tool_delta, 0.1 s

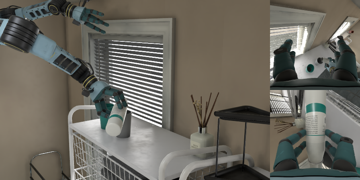R -67 307 1138, 69 65 -33, -60 76 26, 43, tips 19 -28 130, 19 31 131, -19 32 131, -19 -30 131. L -144 -13 1413, 91 36 -20, -8 -32 -94, 112, tips 19 66 131, 19 -66 131, -19 -66 131, -19 66 131. Camera 1287, 0 20 98, 100 0 0

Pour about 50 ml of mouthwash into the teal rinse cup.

R500500500500500500486t500516496i500474493m500473493r500525493 L500500500
